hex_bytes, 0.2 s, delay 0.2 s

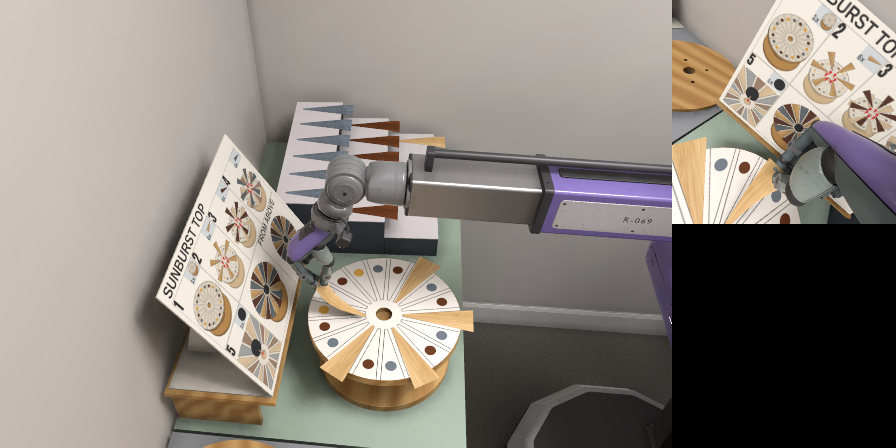R -68 892 773, 25 96 -7, -97 26 3, 0, tips 15 41 121, 23 53 120, 7 51 123, -8 28 64, -17 31 57. Base. Camera 1109, -3 69 72, 100 4 0

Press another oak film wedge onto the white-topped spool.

7F27EE807800800800FFF800800800800800800800800800800800800800800800800800800
